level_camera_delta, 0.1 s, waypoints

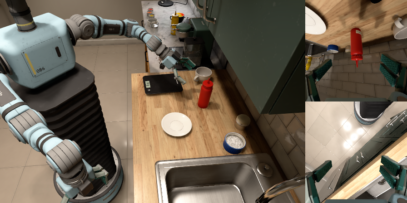R -201 663 254, 0 100 0, 65 0 76, 120. L 183 644 829, 76 57 -31, 40 -4 91, 120. Camera 1730, 0 71 71, 100 0 0

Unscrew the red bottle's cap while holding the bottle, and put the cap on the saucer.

R499499500 L499508504497496501500
